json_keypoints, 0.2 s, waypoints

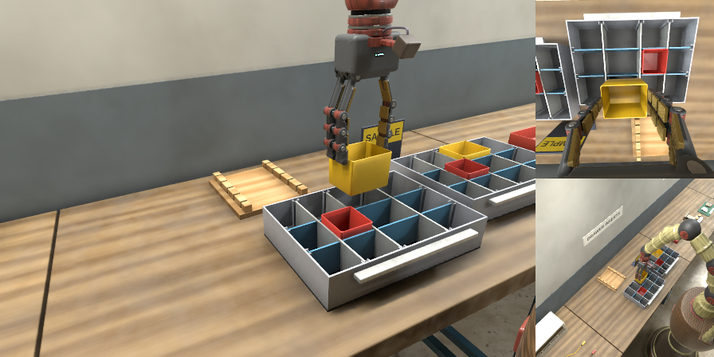R 522 -125 152, 0 1 -100, 15 99 1, 83. Camera 143 322 369, 75 -50 -43, -57 -82 -5
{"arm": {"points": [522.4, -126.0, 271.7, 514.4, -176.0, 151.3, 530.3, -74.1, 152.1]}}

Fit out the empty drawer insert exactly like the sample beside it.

{"arm": {"points": [521.2, -130.8, 261.5, 513.0, -178.4, 141.3, 530.5, -82.4, 141.7]}}
